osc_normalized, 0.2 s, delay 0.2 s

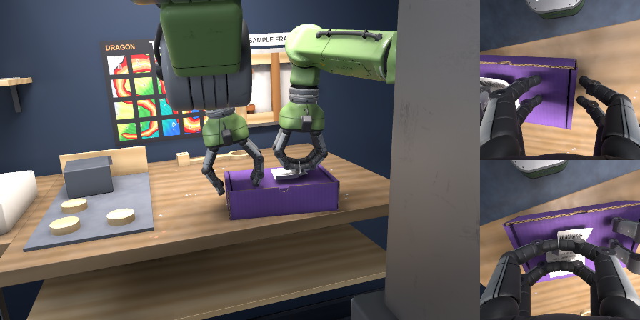R 503 -19 84, 9 8 -99, 19 98 9, 0, tips 19 -7 131, 18 4 131, -18 5 131, -18 -5 131. L 503 115 71, 5 -16 -99, 11 98 -16, 58, tips 19 37 147, 18 -37 146, -18 -38 146, -18 37 147. Base. Camera -234 226 320, 95 -16 -26, -18 -98 -6

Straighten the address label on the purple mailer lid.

[-0.005, 0.018, 0.000, 0.000, 0.000, 0.050, 1.00, 0.000, 0.000, 0.000, 0.000, 0.000, 0.000, 0.000, 0.000, 0.000, 0.000, 0.000, 0.000, 0.000, 0.000, 0.000, 0.000, 0.000, 0.000, -0.03, 0.000, 0.000, 0.000, 0.000, 0.000, 0.000, 0.000, 0.000, 0.000, 0.000, 0.000, 0.000, 0.000, 0.000, 0.000]
